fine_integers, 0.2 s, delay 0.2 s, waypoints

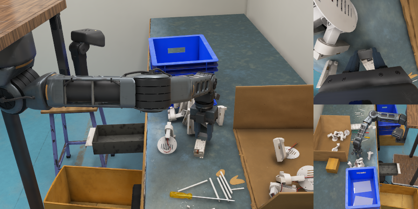R 845 291 119, 0 -1 -100, 95 -31 0, 39. Camera 867 -854 881, -15 87 -48, 99 14 -5
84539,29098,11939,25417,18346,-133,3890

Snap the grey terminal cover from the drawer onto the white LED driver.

84428,29089,11453,25419,18341,-119,2900
